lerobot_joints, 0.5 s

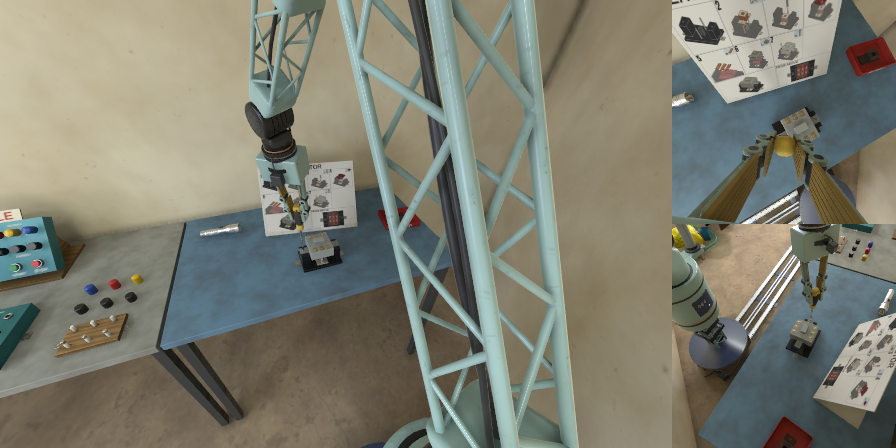R joints -10 25 112 -17 37 59, 746 65 239, 16 -15 -98, -60 -80 2, 31. Torso joints 143. Base. Head -20 38. Camera 61 180 725, 74 -27 -61, -34 -94 0
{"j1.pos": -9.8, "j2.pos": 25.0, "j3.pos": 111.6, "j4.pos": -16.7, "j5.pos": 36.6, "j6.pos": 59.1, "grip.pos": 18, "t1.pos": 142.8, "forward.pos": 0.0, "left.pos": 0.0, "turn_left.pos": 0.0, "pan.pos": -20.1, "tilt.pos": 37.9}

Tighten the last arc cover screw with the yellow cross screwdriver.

{"j1.pos": -10.0, "j2.pos": 25.7, "j3.pos": 110.6, "j4.pos": -17.0, "j5.pos": 38.6, "j6.pos": 69.6, "grip.pos": 0, "t1.pos": 142.7, "forward.pos": 0.0, "left.pos": 0.1, "turn_left.pos": 0.0, "pan.pos": -20.1, "tilt.pos": 37.9}
